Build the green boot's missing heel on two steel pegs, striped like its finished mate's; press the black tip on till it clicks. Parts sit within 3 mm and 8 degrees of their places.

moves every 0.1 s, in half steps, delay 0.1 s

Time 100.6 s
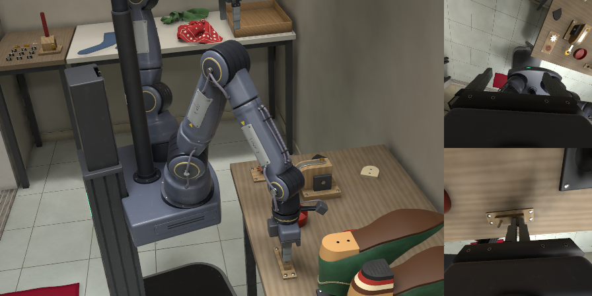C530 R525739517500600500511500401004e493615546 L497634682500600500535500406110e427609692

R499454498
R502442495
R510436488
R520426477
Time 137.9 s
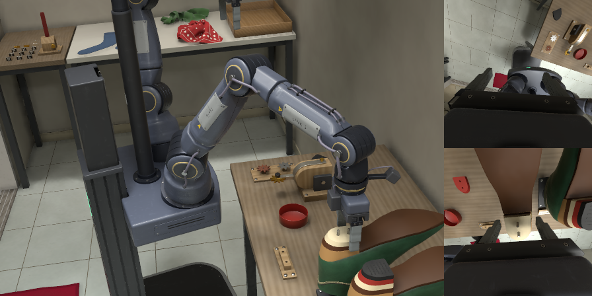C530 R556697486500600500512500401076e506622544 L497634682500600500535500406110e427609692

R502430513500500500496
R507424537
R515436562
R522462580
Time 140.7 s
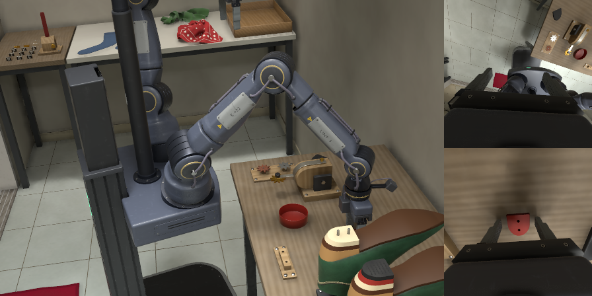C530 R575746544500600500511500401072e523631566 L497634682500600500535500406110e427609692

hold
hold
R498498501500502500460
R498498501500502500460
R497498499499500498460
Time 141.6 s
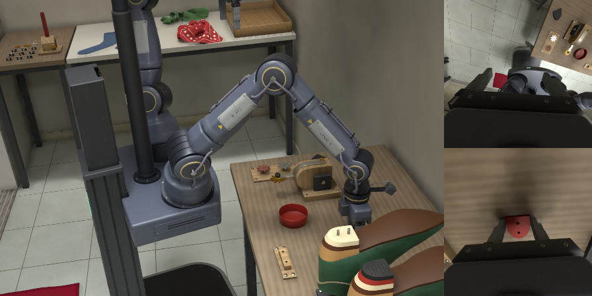C530 R575747544501600500510500401052e524632566 L497634682500600500535500406110e427609692

R498498501502500499490
R498498501502500499490
R497500499500500500500
hold
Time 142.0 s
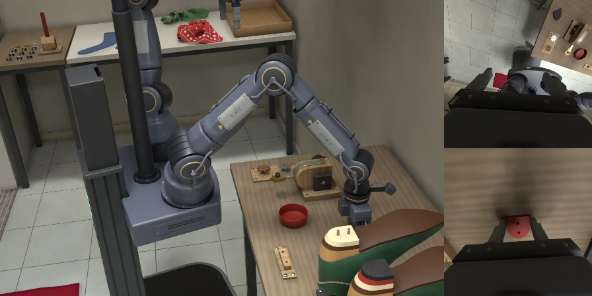C530 R575747544501600501510501401052e524632565 L497634682500600500535500406110e427609692

hold
hold
hold
R496472496
R495444489
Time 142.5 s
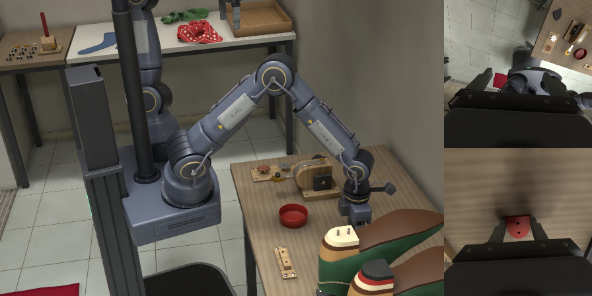C530 R574747544500600500510500401051e524632566 L497634682500600500535500406110e427609692

R491422473
R487416460
R483414453
R484412450501498502500e461472484
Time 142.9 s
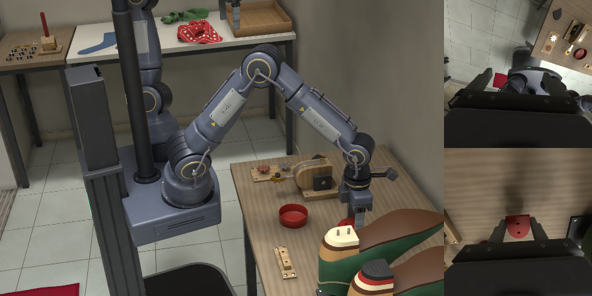C530 R572728536501600500510500401052e513622561 L497634682500600500535500406110e427609692

R483410448
R482414451
R483414448
R484414450
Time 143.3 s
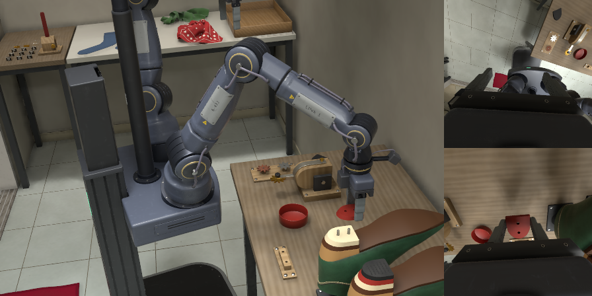C530 R569711526500600501511501401052e507618558 L497634682500600500535500406110e427609692

R483412448498498501500
R480418447
R478424437
R477434431
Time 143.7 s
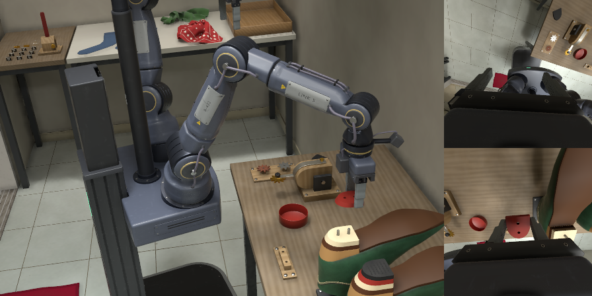C530 R564690512500600500512500401052e499616553 L497634682500600500535500406110e427609692

R475454419500498500500
R470474410
R471498411
R473512420
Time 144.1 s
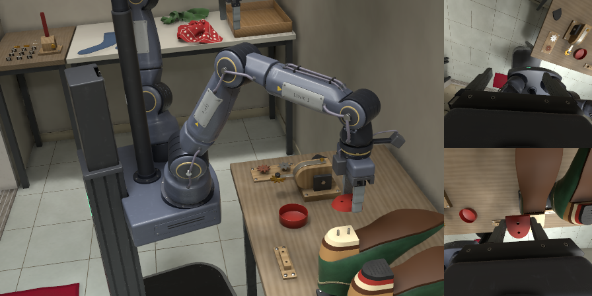C530 R559684496500600501513501401051e501618549 L497634682500600500535500406110e427609692

R482524446
R491528473
R496520493
hold
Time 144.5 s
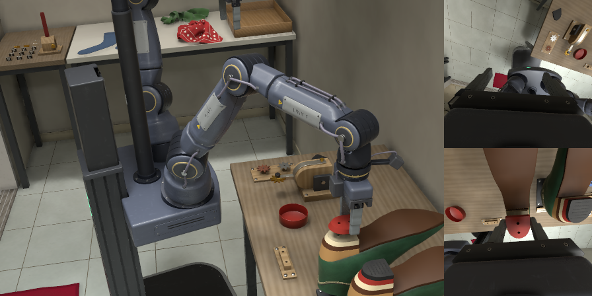C530 R556690486500600500513500401051e505622544 L497634682500600500535500406110e427609692

R496498502
hold
hold
R496500502
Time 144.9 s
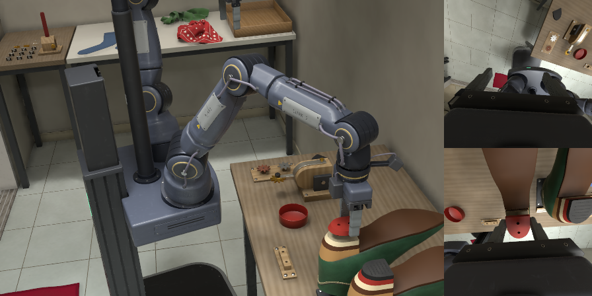C530 R556690486500600500513500401051e505622544 L497634682500600500535500406110e427609692

R497504504499498498500
R496506502
R496508502
R498508501
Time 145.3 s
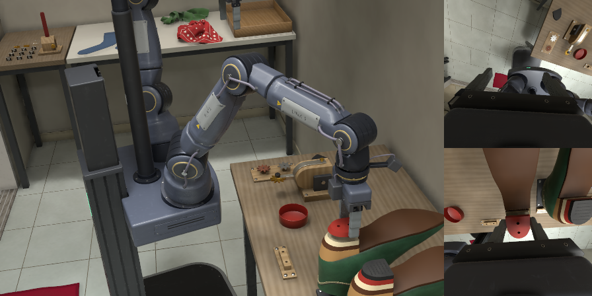C530 R556692486500600500514500401051e505621544 L497634682500600500535500406110e427609692

R498508501
R498508501
R496506502
R496506502
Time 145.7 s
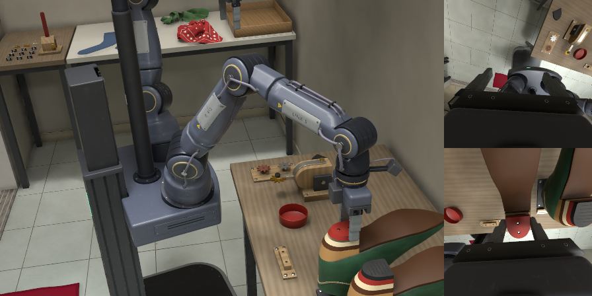C530 R556694486500600500514500401051e505622544 L497634682500600500535500406110e427609692

R497506499
hold
hold
hold
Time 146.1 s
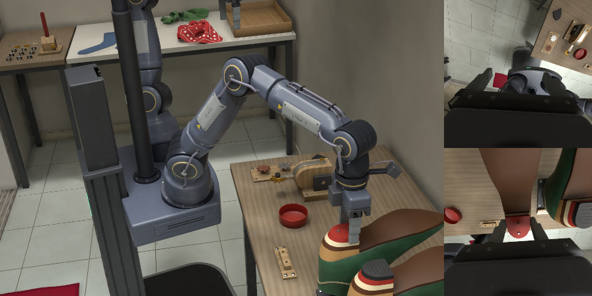C530 R556695486500600500514500401051e505622544 L497634682500600500535500406110e427609692

R496498502500500500521
hold
hold
hold
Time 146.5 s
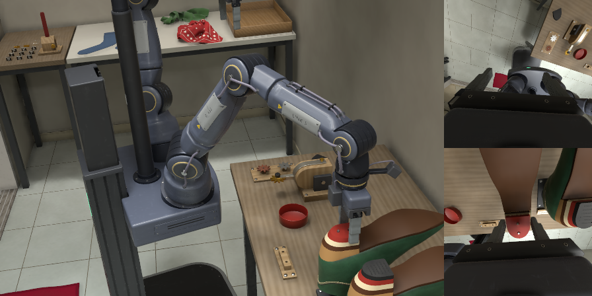C530 R556695486500600500514500401068e505622544 L497634682500600500535500406110e427609692

R498498501
hold
R499482503
R498456505
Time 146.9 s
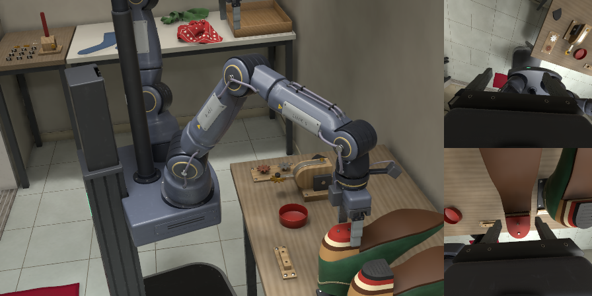C530 R556695486500600500514500401072e505622544 L497634682500600500535500406110e427609692

R506442526500498500495
R519450560500492500500e487482527
R529460589500488500500
R530466597500488500500
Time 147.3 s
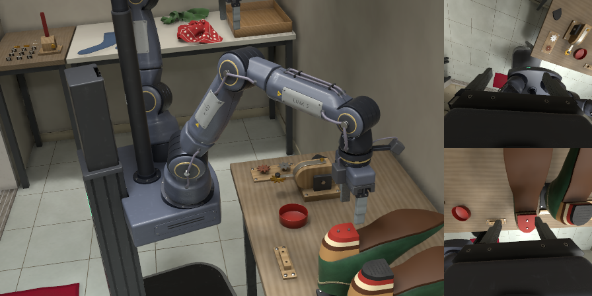C530 R561683498500600500519500402072e502618549 L497634682500600500535500406110e427609692

R531470598502488499500
R530476599502488499500
R525484604501488502500
R521494608501488502500
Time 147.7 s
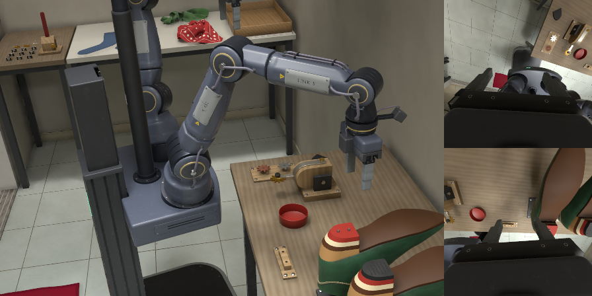C530 R568678519500600500528500404067e498614554 L497634682500600500535500406110e427609692

R513508606500488500500
R508520606500488500500
R501528600502488499500
R497536602502486499500
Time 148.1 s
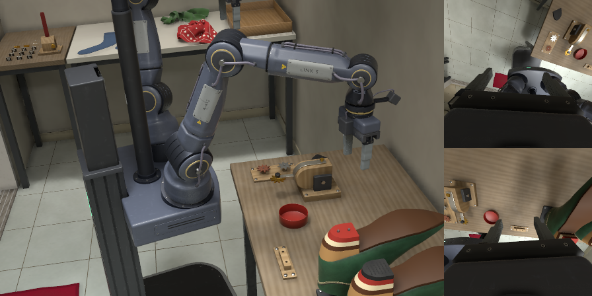C530 R570682542500600500536500407067e494612558 L497634682500600500535500406110e427609692

R495540597500488500500
R494544599500488500500
R494546599502488499500e506498530
R493544597502488499500
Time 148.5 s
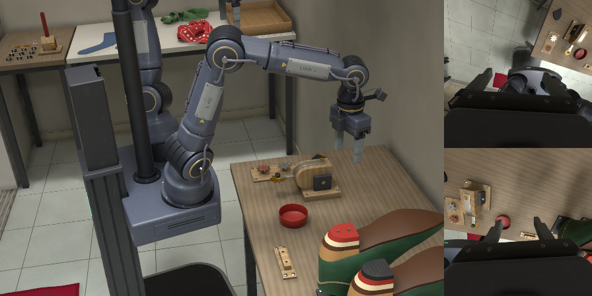C530 R570691561500600500544500410067e494612561 L497634682500600500535500406110e427609692

R493544597500488500500
R494542595500488500500
R494542595500488500500
R495544597502488499500
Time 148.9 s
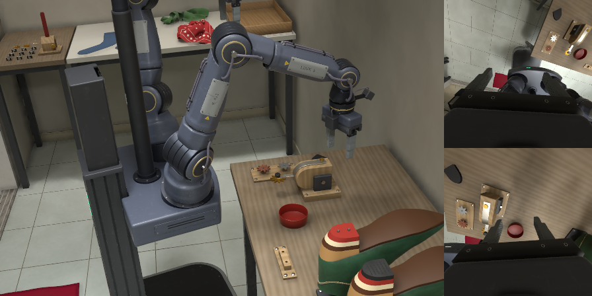C530 R569701583500600500552500415067e497612569 L497634682500600500535500406110e427609692

R493546597502488499500
R494544595500490500500
R493542597500490500500
R494542595502488499500
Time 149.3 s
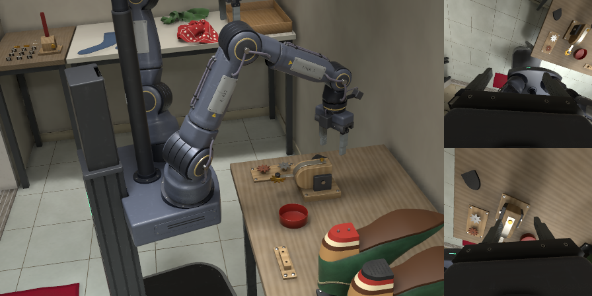C530 R568711604500600500559500419067e503615580 L497634682500600500535500406110e427609692

R494544595502488499500e521526564
R494544595502488499500
R494542595502488499500
R494544595500488500500
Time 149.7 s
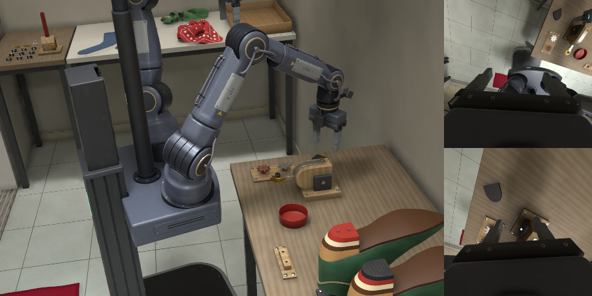C530 R568721626500600500566500425067e507621593 L497634682500600500535500406110e427609692

R496544594500488500500
R495544588502490499500
R494546568502492499500
R496544538
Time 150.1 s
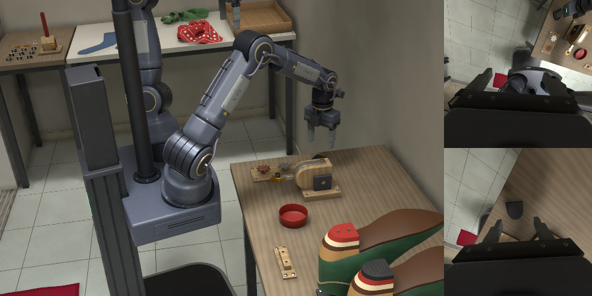C530 R567731646500600500572500431067e512629606 L497634682500600500535500406110e427609692

R498532514502498499500
R499514503
hold
hold
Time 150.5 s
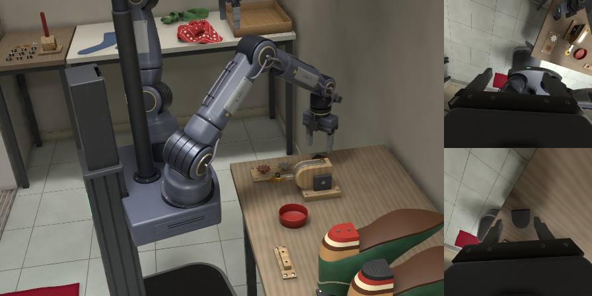C530 R567737649500600501573500432067e514634611 L497634682500600500535500406110e427609692

hold
hold
hold
R500500496
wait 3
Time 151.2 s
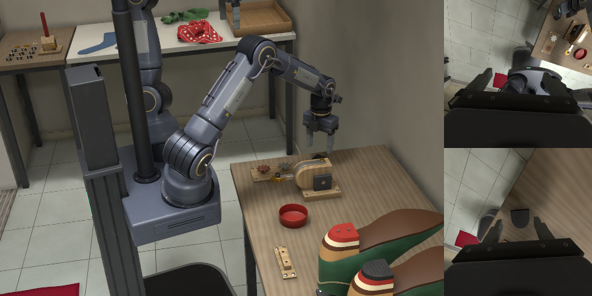C530 R567737649500600501573500432067e514634611 L497634682500600500535500406110e427609692

R498520492
R500542487497502499500
R501548488
R500538496
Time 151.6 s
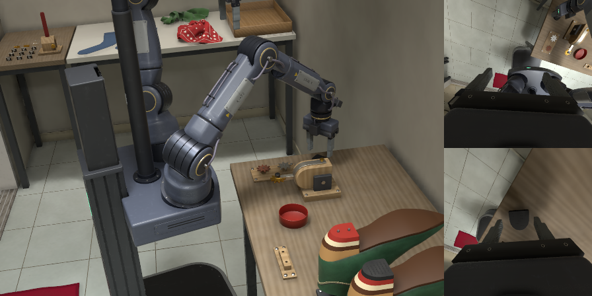C530 R567742647500600500573500432067e515636611 L497634682500600500535500406110e427609692

R499520498
R497506499
hold
R499498498500500500460
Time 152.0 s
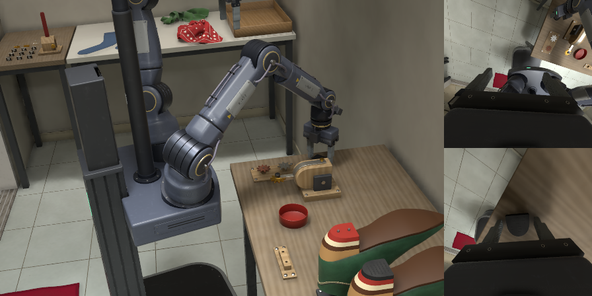C530 R567747647500600499573499431067e517638613 L497634682500600500535500406110e427609692

R499498498500500500460
R499498498500500500460
hold
hold
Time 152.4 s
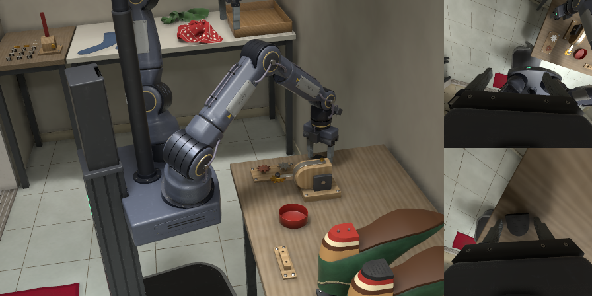C530 R567747647500600499573499431061e517638613 L497634682500600500535500406110e427609692

R499498498500500500460
R499500498500500500490
R499500498502500499490
R499498498502500499490
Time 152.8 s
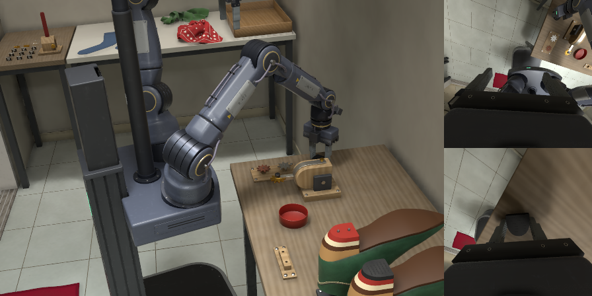C530 R567747647500600500573500431048e517638613 L497634682500600500535500406110e427609692

hold
hold
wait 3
R497472495500502500500
R498444483
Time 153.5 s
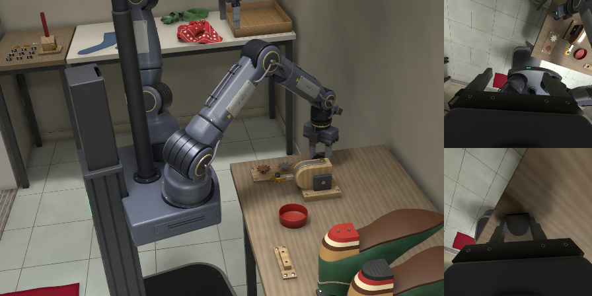C530 R567747647500600500573500431048e517638612 L497634682500600500535500406110e427609692

R496428460500506500500
R494424438500510500500e471448456
R494422429500510500500
R494424429498510501500
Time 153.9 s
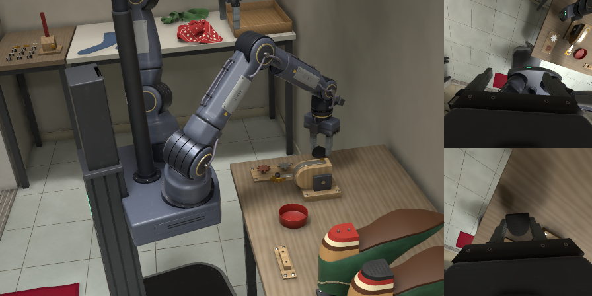C530 R566731637501600500569500427048e510626602 L497634682500600500535500406110e427609692

R496422426498512501500
R495424427500510500500
R493422428500510500500
R493422428498512501500
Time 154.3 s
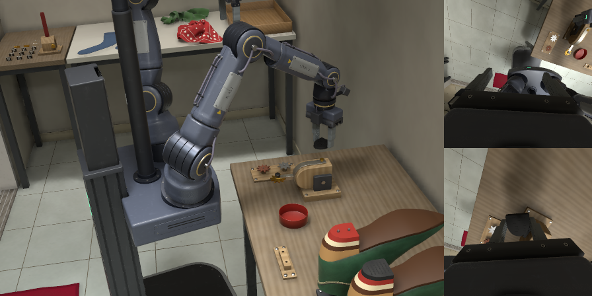C530 R565716623501600500564500423048e505618592 L497634682500600500535500406110e427609692

R495424431501512502500
R496426428500510500500
R495428427500510500500
R493430423498510501500
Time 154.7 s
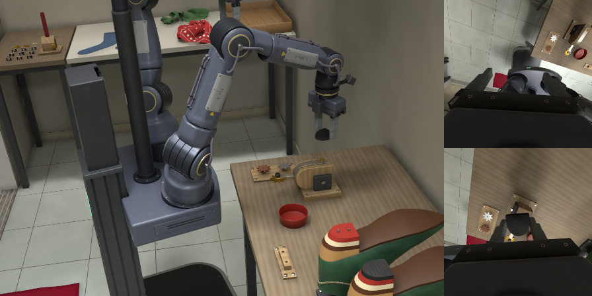C530 R564698606500600500556500417048e495611576 L497634682500600500535500406110e427609692

R493438419498512501500
R494446411500512500500
R493458405500512500500
R493468401500512500500
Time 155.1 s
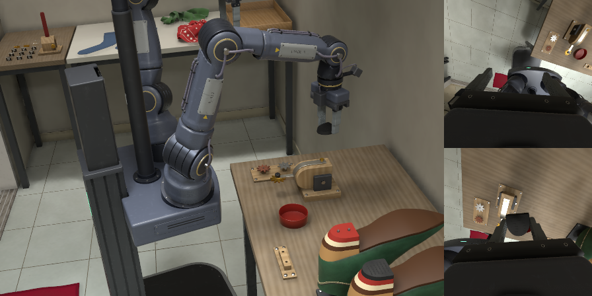C530 R563685587500600500548500413048e488609564 L497634682500600500535500406110e427609692

R493480401500510500500
R491488397498510501500
R491496397498512501500
R494498398500512500500
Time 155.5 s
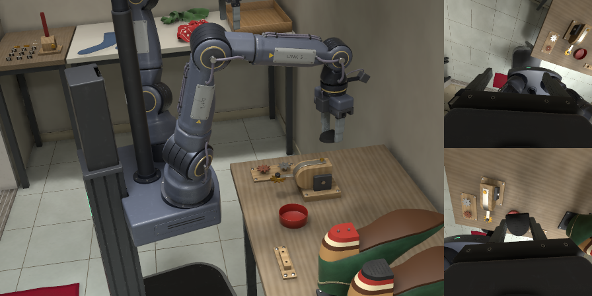C530 R561681565500600500541500409048e484609556 L497634682500600500535500406110e427609692

R493498396500510500500
R491498397499510498500
R491500397499510498500
R491500397498512501500
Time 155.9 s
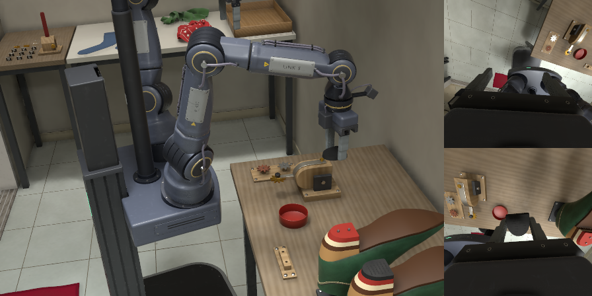C530 R560681545500600501534501406048e483610552 L497634682500600500535500406110e427609692

R493498396498512501500e524504508
R493500396500510500500e531506509
R492502399499510498500e538510504
R491502397499512498500
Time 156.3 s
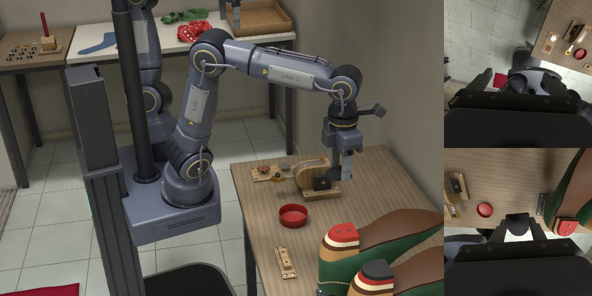C530 R558682519500600501525501403048e490611553 L497634682500600500535500406110e427609692

R491504397500510500500
R491508397498510501500
R492514403497510499500
R493516414499510498500
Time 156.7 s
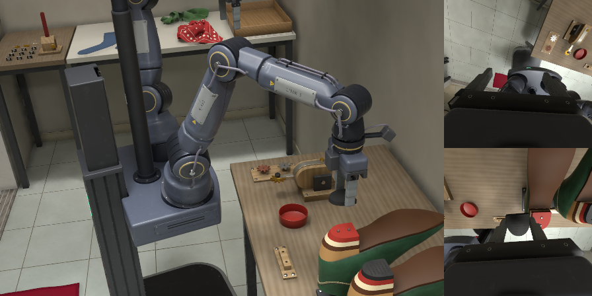C530 R556683497500600500517500402048e501617550 L497634682500600500535500406110e427609692

R492524439
R496530470500504500500
R498518492
hold
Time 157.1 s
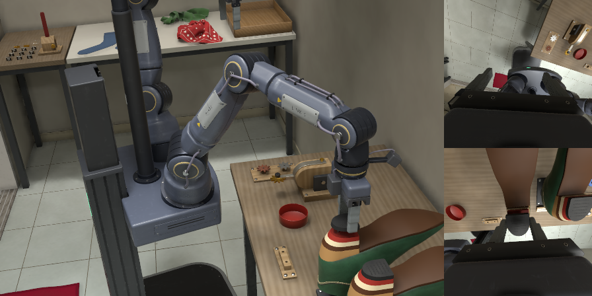C530 R555689485500600501513501401048e507622546 L497634682500600500535500406110e427609692

R496498502
hold
hold
R496498502
R496500502
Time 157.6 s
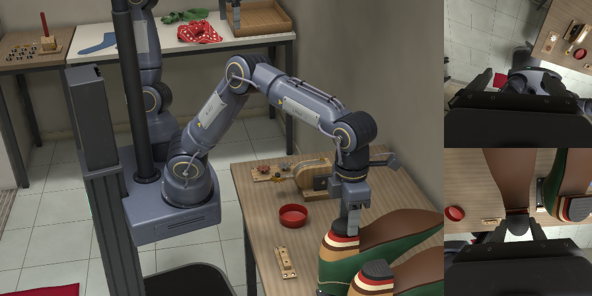C530 R555689485500600501513501401048e507622546 L497634682500600500535500406110e427609692

R497502504497500499500
R497506504
R496506502
R498508501
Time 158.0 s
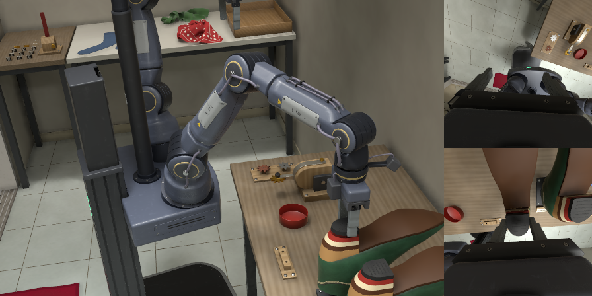C530 R555691486500600499513499401048e506621546 L497634682500600500535500406110e427609692

R498508501
R498508501
R498510501
R498516501
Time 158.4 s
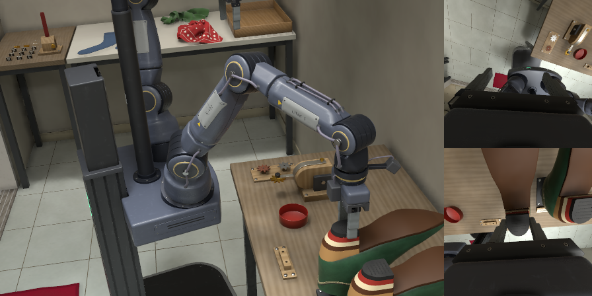C530 R555692486500600499513499401048e506622546 L497634682500600500535500406110e427609692

R498520501
R496520502
hold
hold
